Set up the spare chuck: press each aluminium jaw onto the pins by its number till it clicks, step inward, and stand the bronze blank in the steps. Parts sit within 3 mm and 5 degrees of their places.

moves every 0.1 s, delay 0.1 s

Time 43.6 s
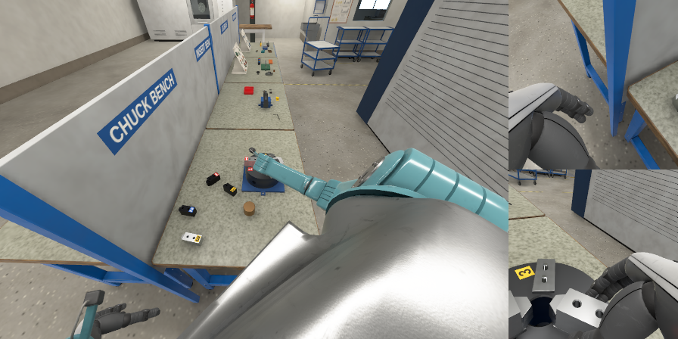C547 R520656397478589541589502546044t515517625i522576626m504576626e558601315 L431630257541583536590458494096t515512623i521394624m504394625e433611171 E455547

R500501499
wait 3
R500490500t500496500i500505500m500505500
R500479499t500495500m500506500
R497473496500499500500
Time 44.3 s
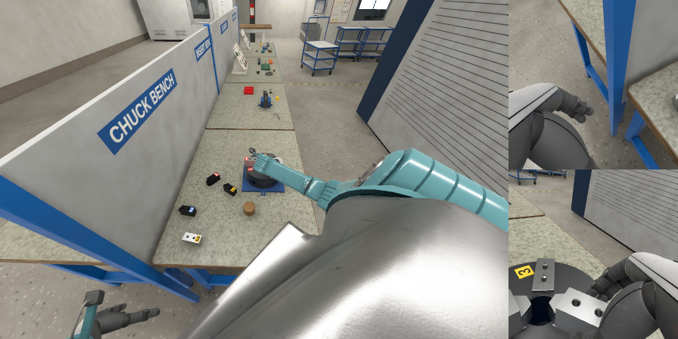C547 R520655397478589541589502545045t515517625i522577626m504577626e558601314 L431630257541583536590458494096t515512623i521394624m504394625e433611171 E455547

R491474490500497500500
R480480479500493500500
R471488469500490500500e504503494
R465496462500488499500e501505492
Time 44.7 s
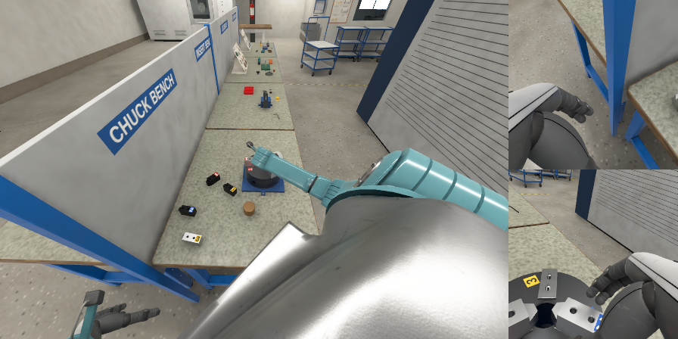C547 R515644392475588540587502550054t515513625i522581626m504582626e561601314 L431630257541583536590458494096t515512623i521394624m504394625e433611171 E455547

R463501461500487499500e497507490
R462504460500487500500e494509488
R463506461500487500500e493509488
R463508461499487500500e490509489
